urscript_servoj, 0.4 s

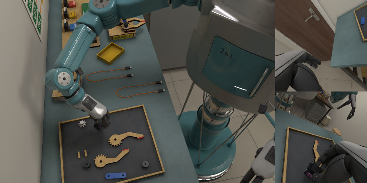R joints 81 46 -90 62 123 -75 -93, 510 -292 73, 0 -1 -100, -17 98 -1, 15, tips 15 32 124, 24 62 126, 6 62 125. L joints 30 35 -29 143 25 -111 49, 393 194 150, 0 0 -100, -100 0 0, 96, tips 15 12 123, 21 -106 124, 4 -106 125. Torso joints 344. Base. Camera 742 67 814, -46 -36 -81, -62 79 0
servoj([1.4190, 0.8096, -1.5687, 1.0901, 2.1550, -1.3157, -1.6209]) # right
rq_move(216) # right
set_thumb([0.015, 0.032, 0.124]) # right
set_index([0.024, 0.062, 0.126]) # right
set_middle([0.006, 0.062, 0.125]) # right
servoj([0.5302, 0.6196, -0.5120, 2.4936, 0.4310, -1.9332, 0.8525]) # left
rq_move(0) # left
set_thumb([0.015, 0.012, 0.123]) # left
set_index([0.021, -0.106, 0.124]) # left
set_middle([0.004, -0.106, 0.125]) # left
set_torso([0.344])
set_base([0.000, 0.000, 0.0000])

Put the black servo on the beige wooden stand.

servoj([1.4622, 0.8231, -1.6018, 1.1143, 2.1781, -1.3195, -1.6055]) # right
rq_move(255) # right
set_thumb([0.017, 0.053, 0.117]) # right
set_index([0.022, 0.051, 0.122]) # right
set_middle([0.006, 0.052, 0.121]) # right
servoj([0.5350, 0.6184, -0.5096, 2.4968, 0.4350, -1.9399, 0.8530]) # left
set_torso([0.342])
set_base([0.000, 0.000, 0.0001])
